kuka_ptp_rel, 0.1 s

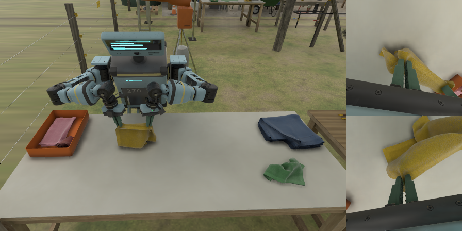R joints 118 36 -76 112 95 -93 -85, 460 -101 191, 4 18 -98, 31 93 18, 7. L joints 120 29 -78 108 95 -91 -77, 464 61 190, 4 -18 -98, 40 -90 18, 5. Torso joints 387. Base. Camera 1417 136 931, -81 5 -58, 5 100 1

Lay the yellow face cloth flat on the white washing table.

R: PTP_REL {A1 -0.83, A2 -0.31, A3 -0.66, A4 -1.09, A5 -1.67, A6 0.72, A7 -1.14}
R: GRIP(7.5)
L: PTP_REL {A1 -0.91, A2 -0.09, A3 -0.66, A4 -0.97, A5 -1.75, A6 0.94, A7 -1.26}
L: GRIP(2.9)
